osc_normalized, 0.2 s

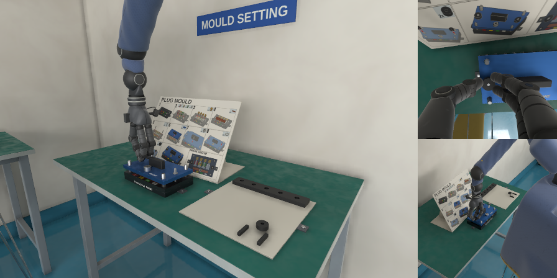R 607 -15 862, 1 0 -100, 19 -98 0, 17, tips 0 -20 176, 15 16 178, -15 22 179. Base. Camera 378 -854 1136, 51 82 -26, 85 -53 -1

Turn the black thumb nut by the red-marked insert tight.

[0.003, 0.000, -0.002, 0.004, -0.001, -0.578, 0.98, 0.000, 0.000, 0.000, 0.000, 0.000, 0.000, 0.000, -0.006, -0.001, 0.000, 0.000, 0.000]
